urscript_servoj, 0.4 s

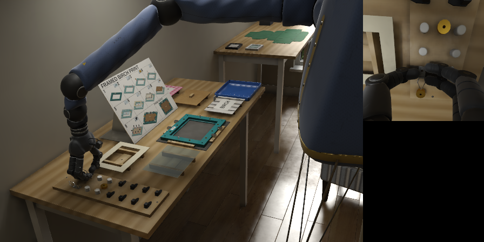R joints 93 5 -124 66 -60 16 76, 907 18 24, 0 0 -100, 21 98 0, 10, tips 0 -19 159, 15 12 160, -15 14 159. Torso joints 820. Base. Camera 228 1042 773, 26 -87 -43, -96 -26 -6
servoj([1.6182, 0.0958, -2.1646, 1.1498, -1.0413, 0.2712, 1.3235])
rq_move(239)
set_thumb([0.000, -0.019, 0.159])
set_index([0.015, 0.012, 0.160])
set_middle([-0.015, 0.014, 0.159])
set_torso([0.820])
set_base([0.000, 0.000, 0.0000])

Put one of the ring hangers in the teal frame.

servoj([1.6768, 0.1619, -2.1403, 1.2662, -1.0679, 0.2575, 1.3502])
rq_move(255)
set_thumb([0.000, -0.016, 0.157])
set_index([0.015, 0.008, 0.158])
set_middle([-0.015, 0.014, 0.158])
set_torso([0.817])
set_base([0.000, 0.000, 0.0001])
